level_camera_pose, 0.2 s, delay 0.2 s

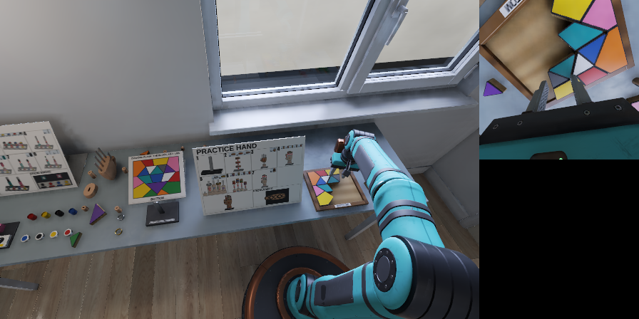R 446 856 524, 0 100 0, -98 0 19, 43. Camera 898, 1 82 58, 100 -1 0
R611714381500600500402500519043

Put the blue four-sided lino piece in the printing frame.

R615712380500600500403500523043
